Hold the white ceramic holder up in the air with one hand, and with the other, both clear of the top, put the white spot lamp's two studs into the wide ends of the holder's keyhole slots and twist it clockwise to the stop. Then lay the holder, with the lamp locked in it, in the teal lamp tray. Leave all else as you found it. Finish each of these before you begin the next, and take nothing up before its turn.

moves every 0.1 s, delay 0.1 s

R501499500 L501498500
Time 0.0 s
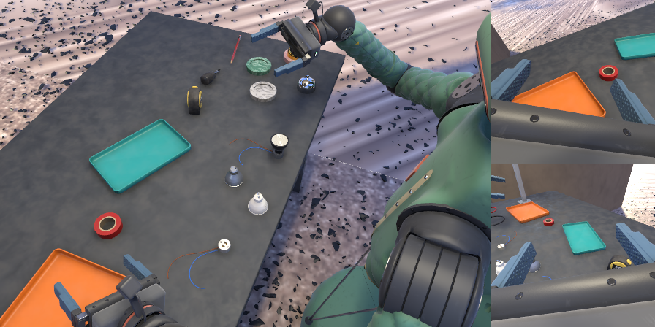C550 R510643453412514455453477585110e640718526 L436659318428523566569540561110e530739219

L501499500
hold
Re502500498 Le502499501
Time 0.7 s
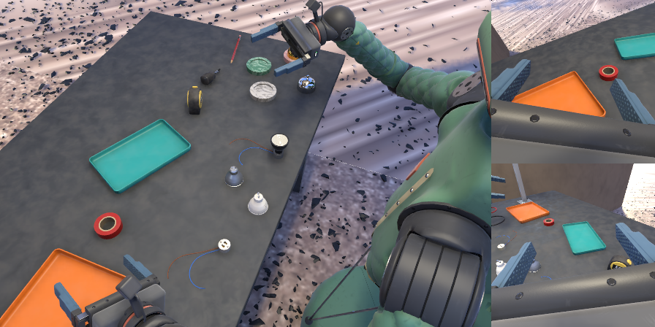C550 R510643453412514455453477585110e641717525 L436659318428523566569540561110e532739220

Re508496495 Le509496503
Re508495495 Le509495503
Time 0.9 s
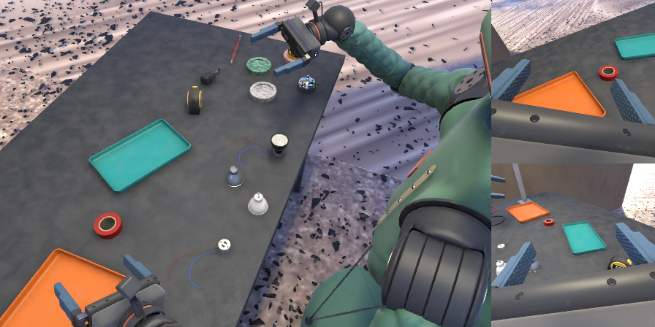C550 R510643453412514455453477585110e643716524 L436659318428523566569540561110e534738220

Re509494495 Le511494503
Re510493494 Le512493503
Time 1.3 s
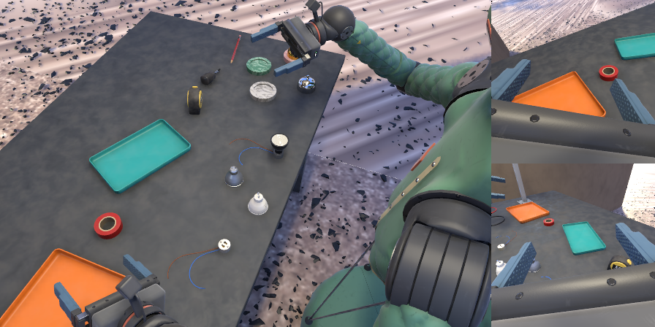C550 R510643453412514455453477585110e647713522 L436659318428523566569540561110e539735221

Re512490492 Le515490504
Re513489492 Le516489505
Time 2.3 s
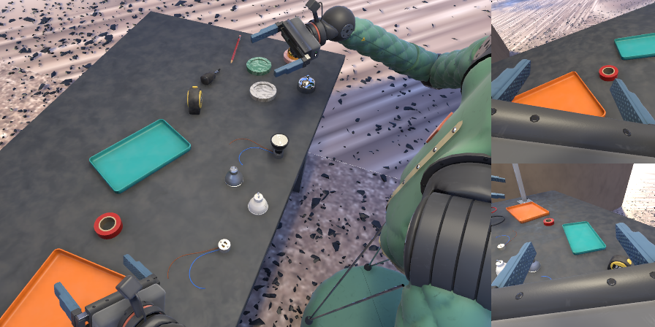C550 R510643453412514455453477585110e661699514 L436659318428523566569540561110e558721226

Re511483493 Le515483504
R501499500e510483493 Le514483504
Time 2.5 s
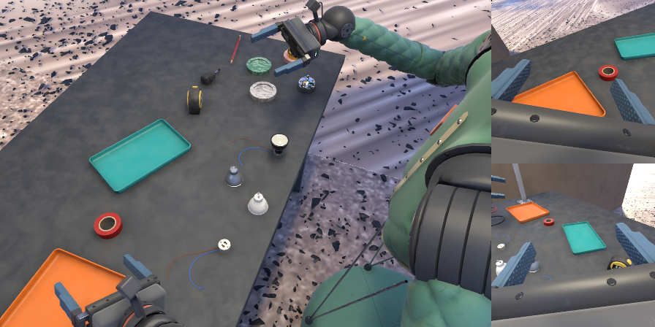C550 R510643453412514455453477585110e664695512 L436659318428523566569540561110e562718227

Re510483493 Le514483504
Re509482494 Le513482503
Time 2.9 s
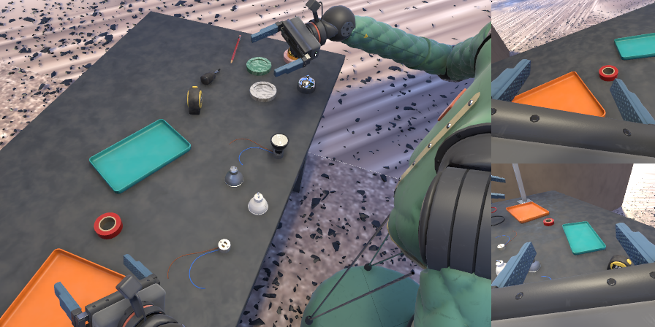C550 R510643453412514455453477585110e669687509 L436659319428523566569540561110e569710228

Re508482495 Le511481503
Re507482495 Le510481502
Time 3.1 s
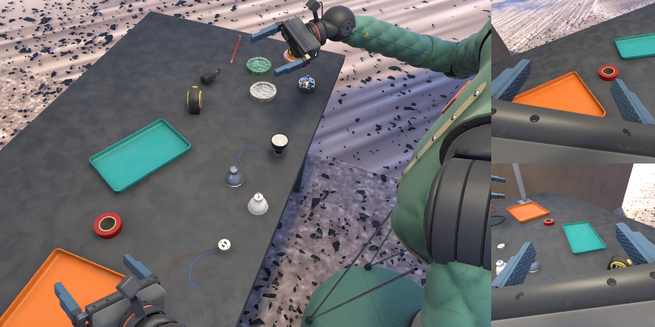C550 R510643453412514455453477585110e671684508 L436659319428523566569540561110e572706229

R501498499e507482495 Le510481502
Re507481496 Le510481503
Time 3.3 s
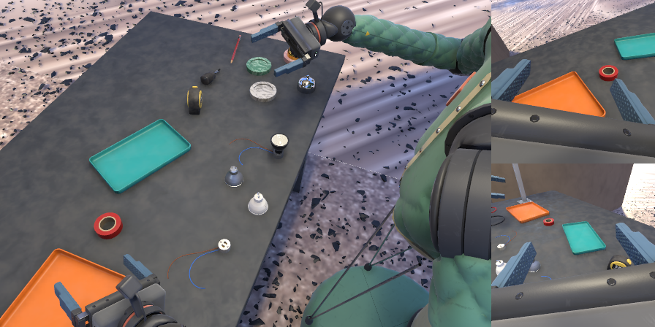C550 R510643454412514455453477585110e673679507 L436659319428523566569540561110e574701229

Re506480496 Le509480502
Re506481496 Le508480502
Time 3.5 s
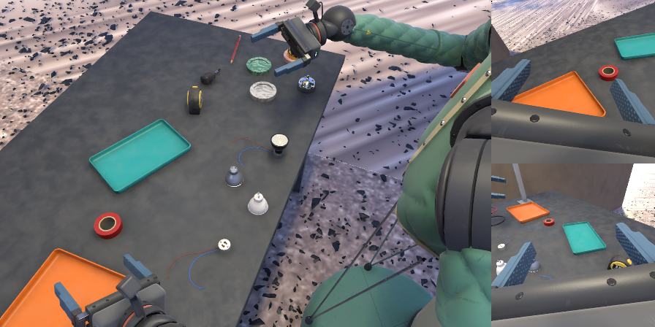C550 R511643453412514455453477585110e675675506 L436659319428523566569540561110e577697230

Re505481496 Le507481502
Re504484497 Le506483501
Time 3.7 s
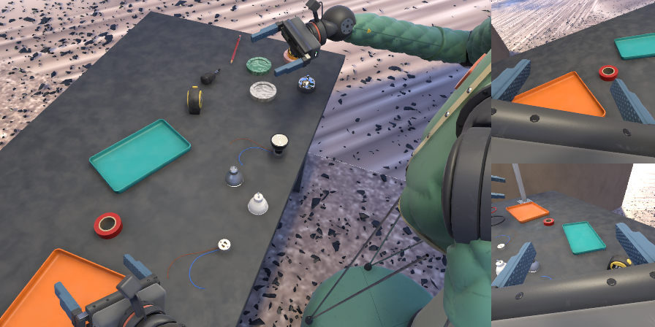C550 R511643453412514455453477585110e677671505 L436659319428523566569540561110e579693230

Re503487498 L501498499e504486501
Re502489498 Le503489501
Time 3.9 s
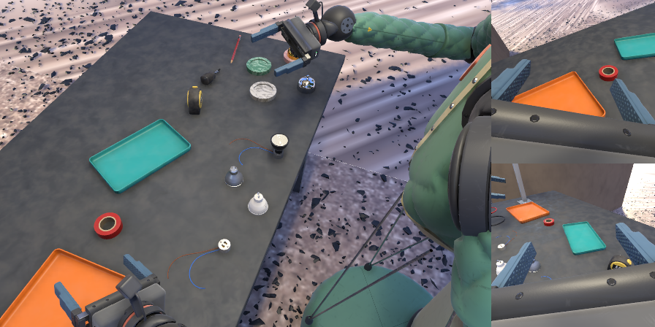C550 R511643453412514455453477585110e678667504 L436659319428523566569540561110e581688230

Re501490499 Le502490501
Re501491499 Le502491501
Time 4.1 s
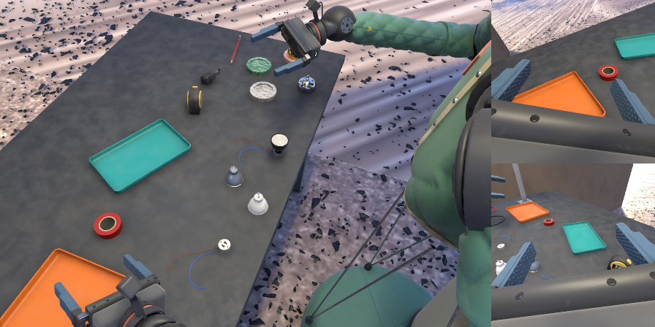C550 R511643453412514456453477586110e679665504 L436659318428523566569540561110e582686230

R501498500
R501497500e500494499 Le500494501
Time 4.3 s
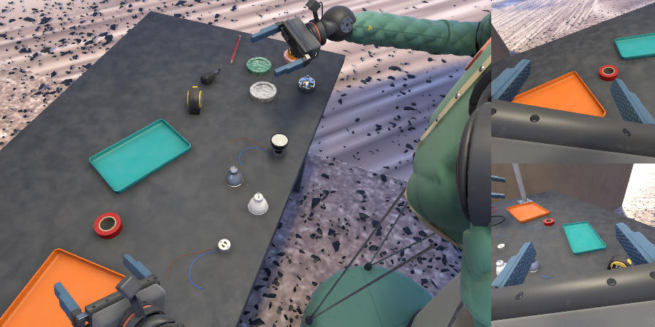C550 R511643453412514455453477585110e679662503 L436659318428523566569540561110e583684230

Re500495499
hold
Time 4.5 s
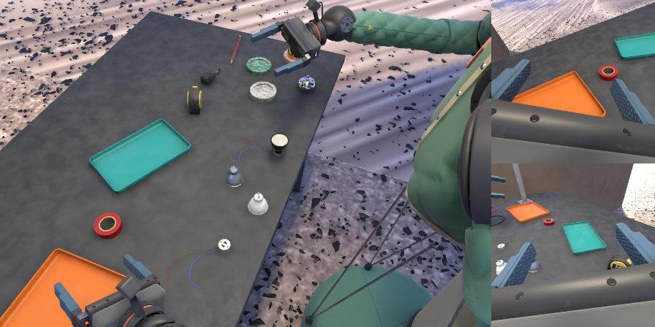C550 R511643453412514455453477585110e680661503 L436659318428523566569540561110e583683230

hold
hold
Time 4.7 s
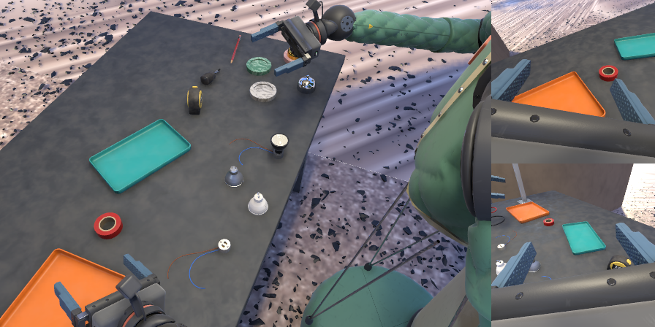C550 R511643454412514456453477585110e680660503 L436659318428523566569540561110e584681230

hold
hold
R501501494500499499464 L505500501500501499460
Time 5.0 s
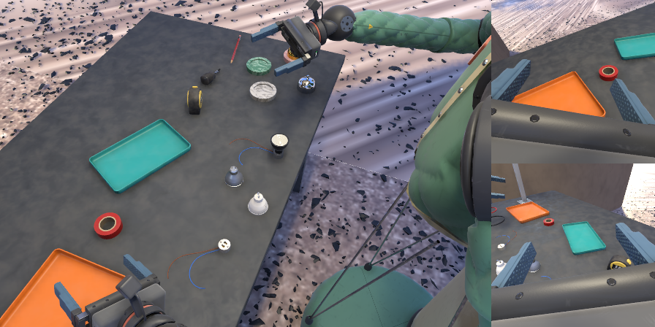C550 R511643454412514456453477585110e680660503 L436659318428523566569540561110e584682230

R501504488500499498500 L510501504500503498460
R502509478500498497500 L518504507500505497460
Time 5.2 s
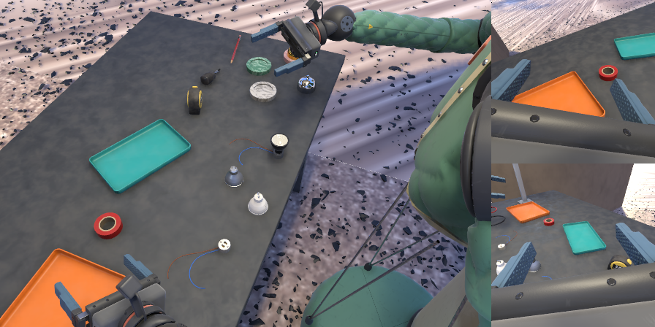C550 R511643453412515455453478585110e679661503 L436659319429524566569540560102e584681230

R504514469501498495500 L525507510500507495472
R504518461501497493500 L533510514500509493500
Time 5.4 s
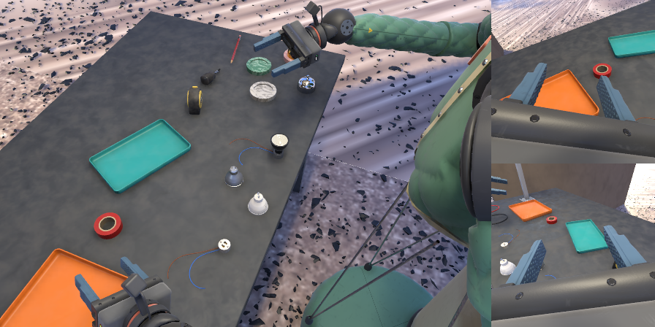C550 R511646449413516454451479585074e679663501 L440660320432525569572538558062e585680227

R505521455501496492500 L539512517500511492500
R504522454501496492500 L541513518500512491500
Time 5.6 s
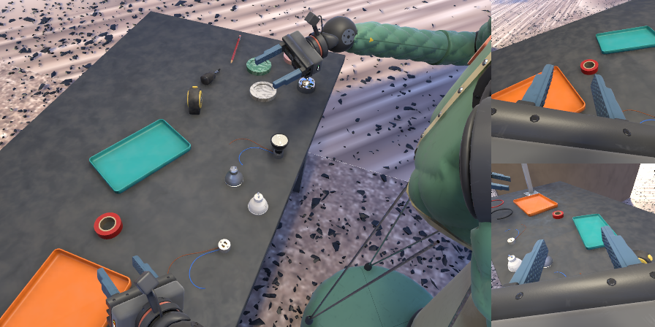C550 R512650440415521452449481584074e677668496 L447662323438529573578534553053e587677224

R505523453501496492500 L543513518500512491500
R505522453501496491500 L544514518499513491500e502479480
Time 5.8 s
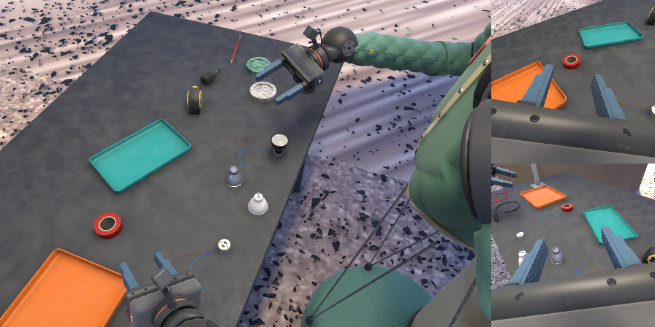C550 R512655430417526450445483582074e674674491 L455665327446532578584529546053e589673220

R505522454501496491500 L544513519499513491500e499480481
R505522453501496492500 L544513519500513491500
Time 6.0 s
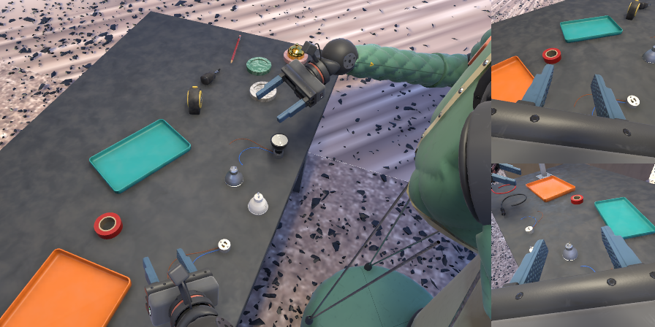C550 R513660420421532448442486580074e672679484 L464669331455536582589523538053e591669215

R505522455501496492500 L541514518500512491500
R504523456501496491500 L537516518499512491500
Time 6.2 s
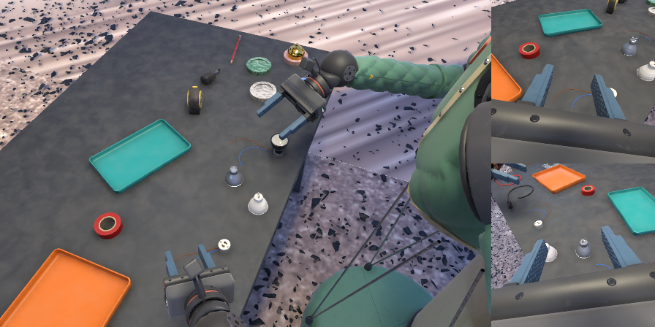C550 R514665410424537446439489578074e669684478 L473672335466539586594517530053e591665212

R503524461501496492500 L530517516499510492500
R500527467501496493500 L522521516500509493500
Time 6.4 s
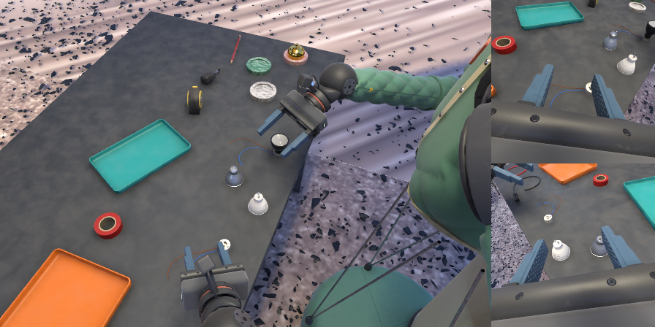C550 R515670400428542444436493577074e666688472 L482675339476541588597511521053e590663210

R498529474501496493500 L515524516500508494500
R496528483500497495500 L507522513500507496500
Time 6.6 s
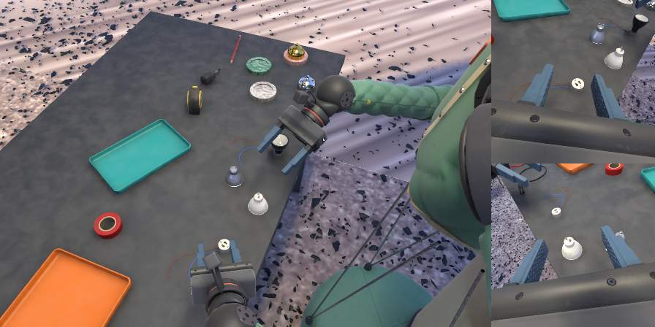C550 R515676393432546443434495575074e663691467 L487680343484542589599506515053e588663210

R495525490500498496500 L503519510500505497500
R497517494501499497500 L502513507500503498500
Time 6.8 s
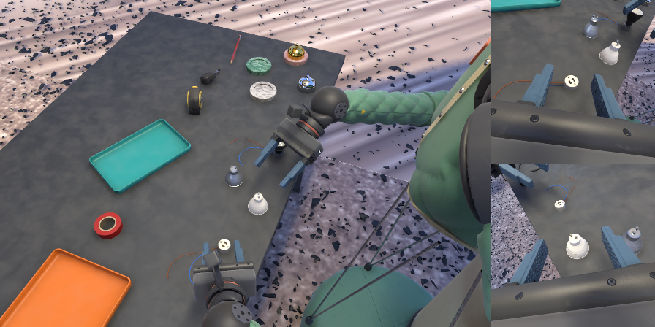C550 R513683388436549441432498573074e661693465 L488686346490542590599502510053e585664210

R499510497501499498500 L502508504499502499500
R500504499 L502502502
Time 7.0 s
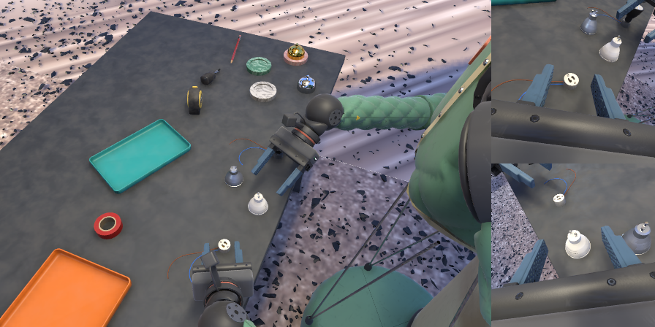C550 R512687387437551441431499572074e659693463 L488689347493542590600501508053e583665211

hold
R501499500
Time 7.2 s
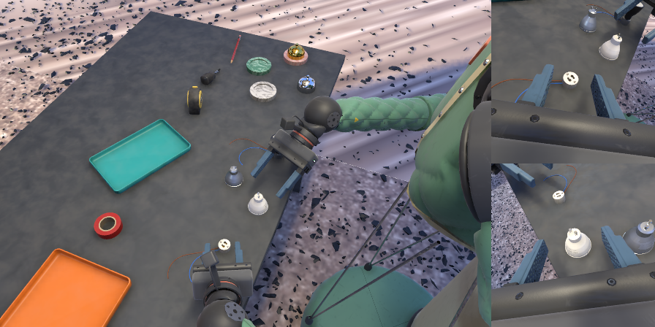C550 R512689387438552441431500572074e659693463 L488690348494543590600500507053e582665211

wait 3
R502498500
L502497501
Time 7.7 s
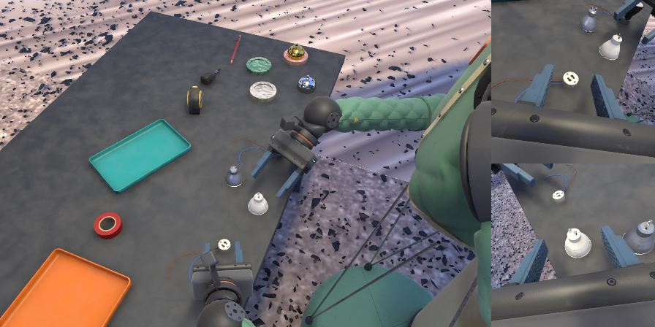C550 R512689386438552441431500572074e659693463 L488690348494543590600500507053e582665211

R502498501
hold
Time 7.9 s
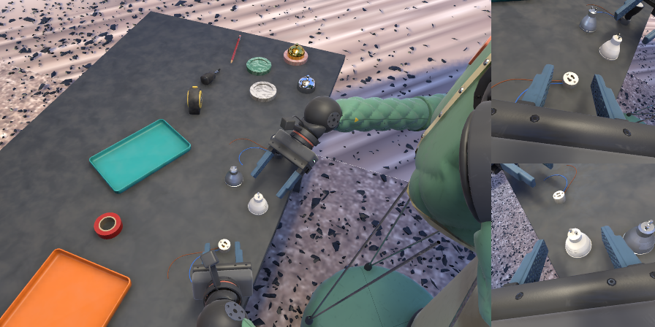C550 R512689386438552441431500572074e659693463 L488690348494543590600500507053e582665211

L501499500
hold
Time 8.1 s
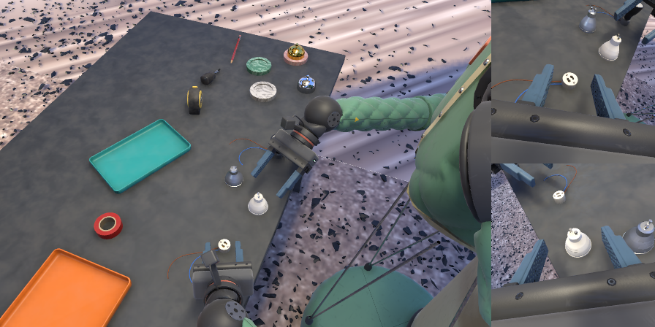C550 R512689387438552441431500572074e659693464 L488690348494543590600500507053e582665211

L501500501
L501503503
L501507506
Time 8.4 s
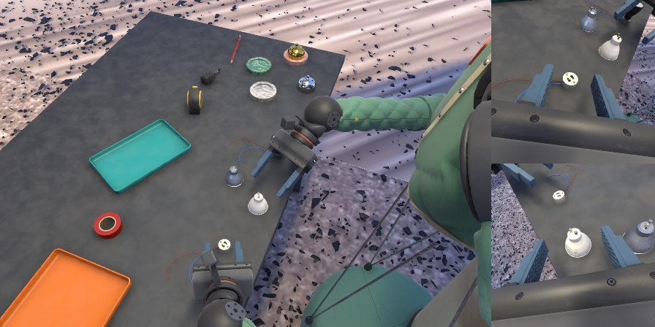C550 R512689387438552441431500572074e659693464 L488690348494543590600500507053e582666211

L502513510
L502517513
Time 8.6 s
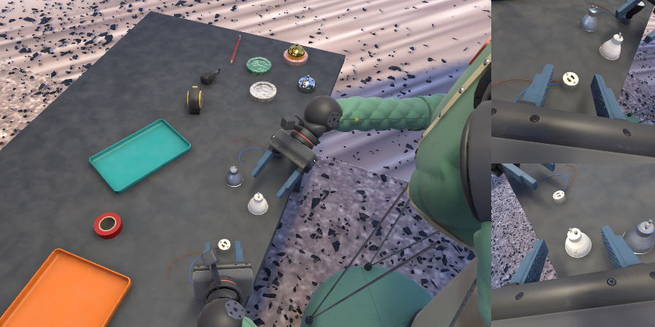C550 R512689387438552441431500572074e659693464 L488692349494543590600500507053e582667212

L501517513
L501516511
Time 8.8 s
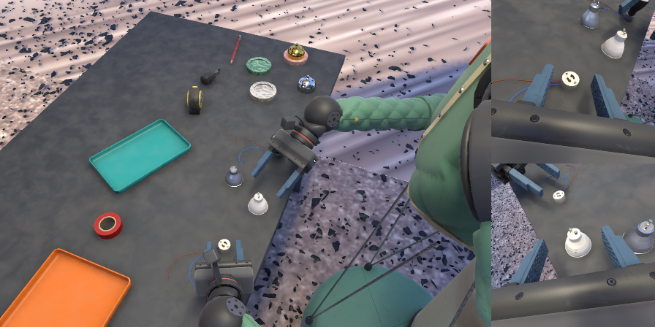C550 R512689387438552441431500572074e659693464 L489696352494543590600500507053e582669215

L501513508
L501508505
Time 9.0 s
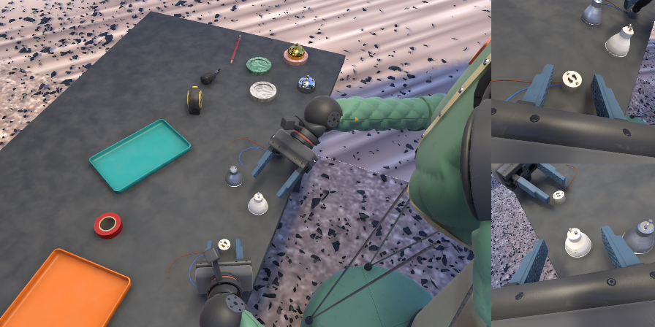C550 R512689387438552441431500572074e659693464 L488700354494543590600500507053e581671217

L501504502
L501501501
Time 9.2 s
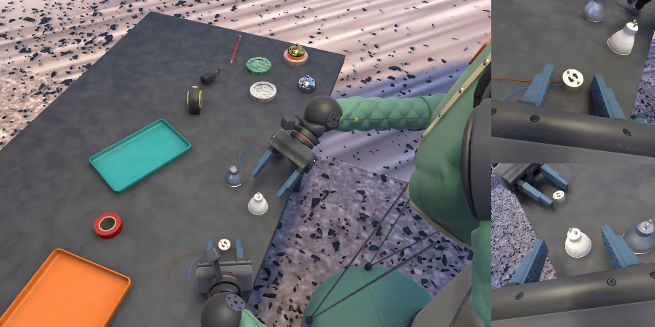C550 R512689387438552441431500572074e659693464 L488702356494543590600500507053e581672218

hold
hold
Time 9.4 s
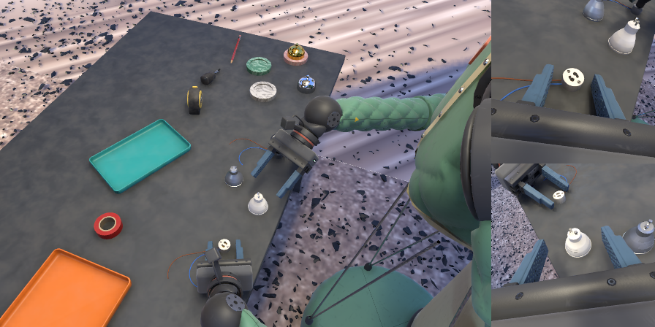C550 R512689387438552441431500572074e659693464 L488702356494543590600500507053e581672218

hold
L502499500500500500460
L502499500500500500460
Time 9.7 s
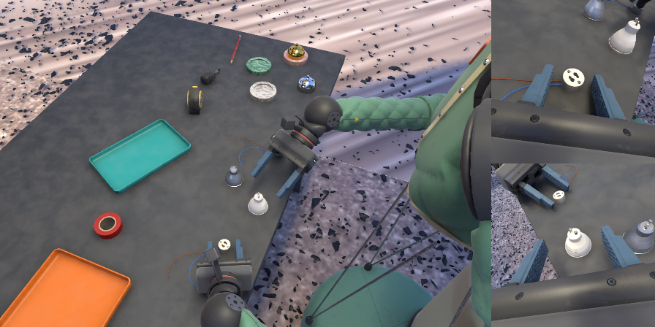C550 R512689387438552441431500572074e659693464 L488702356494543590600500507053e581672218

L502498501500500500460
L501498501500500500462
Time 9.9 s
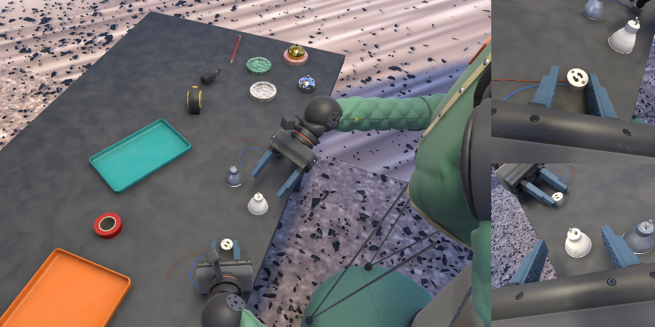C550 R512689387438552441431500572074e659693464 L489703356494543590600500507030e581672218

hold
hold
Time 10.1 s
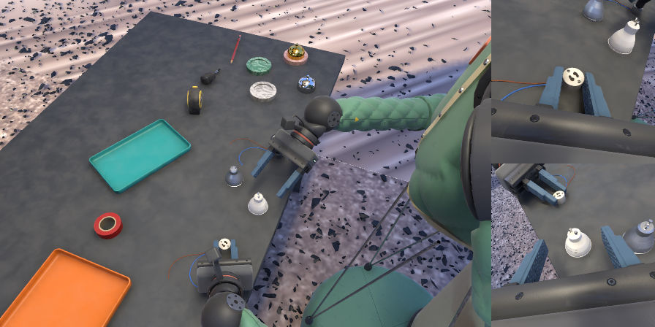C550 R512689387438552441431500572074e659693464 L489702356494543590600500507028e581672218

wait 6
L501497500
L501493500
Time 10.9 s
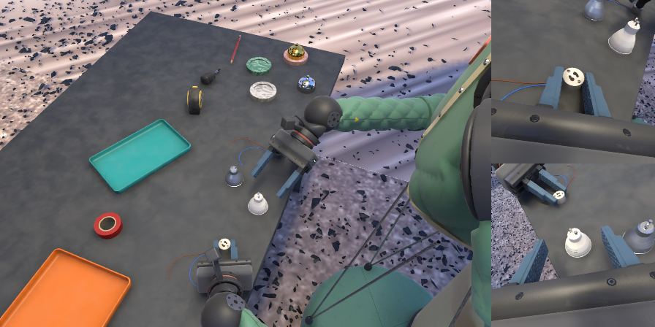C550 R512689387438552441431500572074e659693464 L489702356494543590600500507028e581672218

L502488500
L501482500e498500499
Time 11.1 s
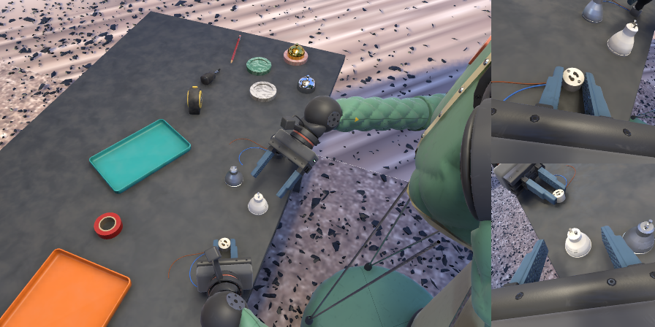C550 R512689387438552441431500572074e659693464 L489701356494543590600500507028e581672218

L500475501500500499500
L499468502501500497500
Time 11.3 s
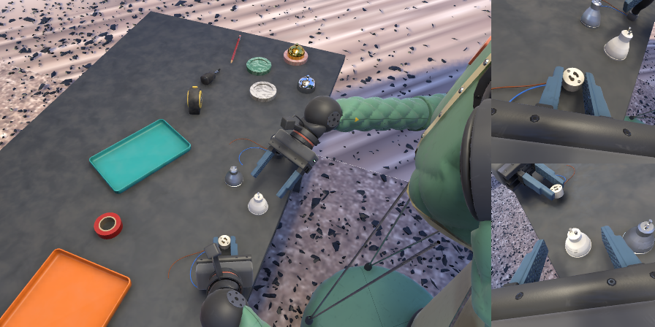C550 R512689387438552441431500572074e659693464 L489697356494543590600500507028e581672218

L497464504501500493500
L495461505502501490500
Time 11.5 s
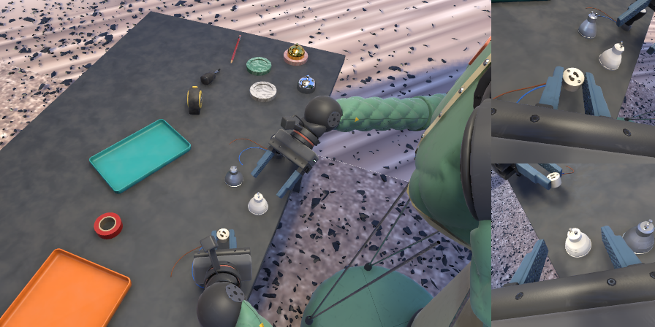C550 R512689387438552441431500572074e659694464 L488689356496543590600496507028e579671217

L493459506502501488500
L492457507502501485500
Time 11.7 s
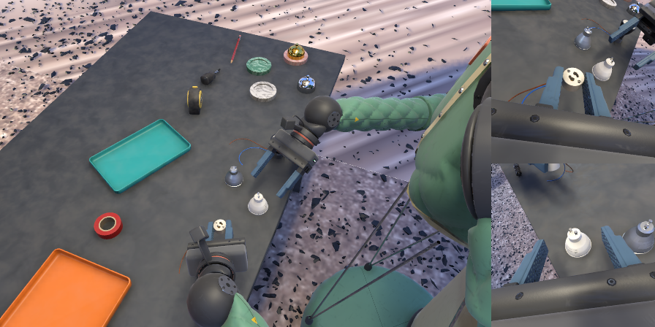C550 R512689387438552441431500572074e659694464 L486681357500542591599488506028e573671216

L492460507502500485500
L493464507502500487500
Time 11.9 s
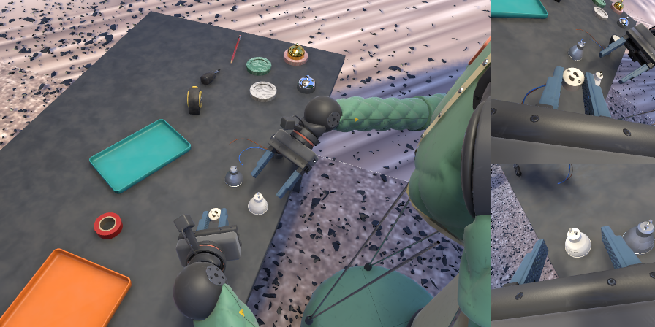C550 R512689387438552441431500572074e659694464 L484672359505540591597476505028e566670216

L496472505502500490500
L498482503502501494500
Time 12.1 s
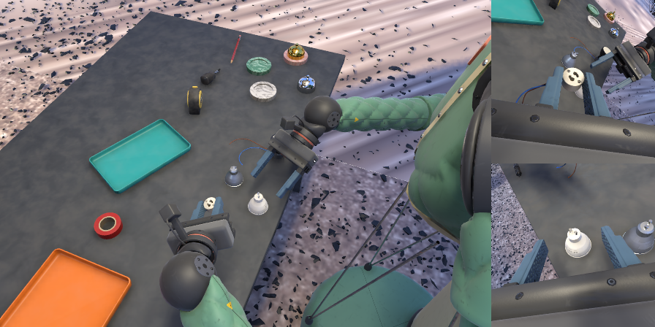C550 R512689387438552441431500572074e659694464 L483665360508539592594467505028e559670216

L499489502501500497500
hold
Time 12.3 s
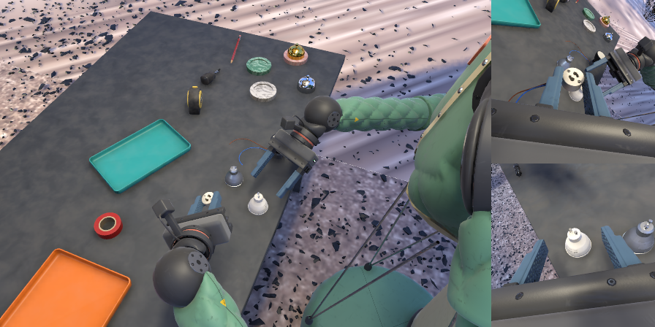C550 R512689387438552441431500572074e659693464 L482662361510537592593464504028e556670216

L501498500500500500500
hold
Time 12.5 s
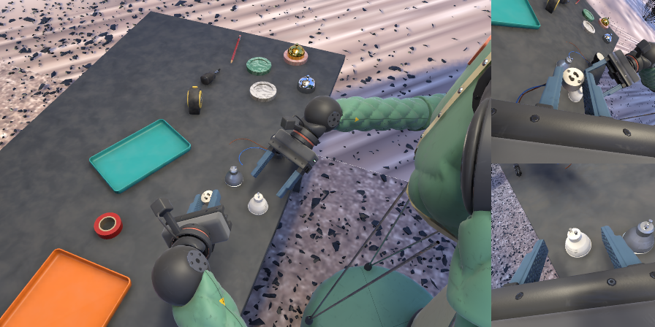C550 R512689387438552441431500572074e659693464 L482662361510537592593463505028e555670217

hold
hold
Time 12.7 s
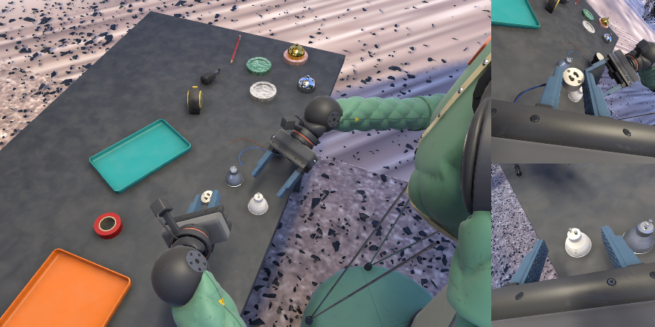C550 R512689387438552441431500572074e659693464 L482662361510537592593463505028e555670217

hold
hold
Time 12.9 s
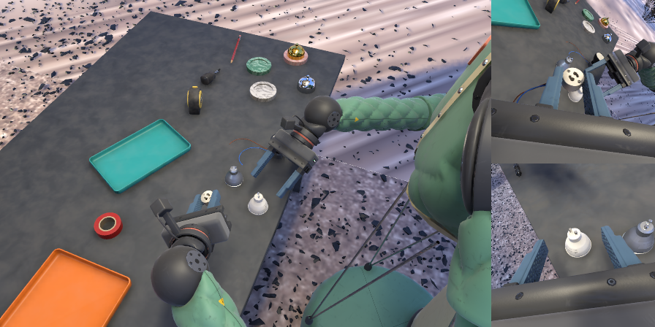C550 R512689387438552441431500572074e659693464 L482662361510537592593463505028e555670217

hold
hold
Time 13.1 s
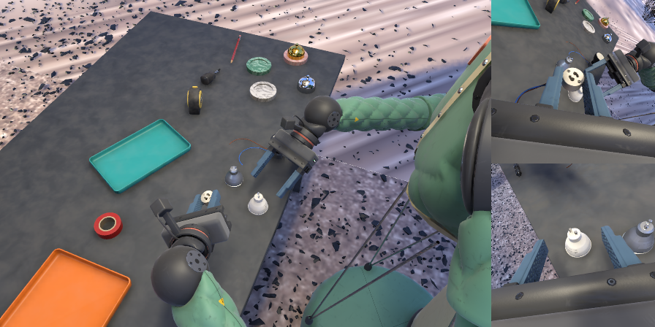C550 R512689387438552441431500572074e659693464 L482662361510537592593463505028e555670217

hold
hold
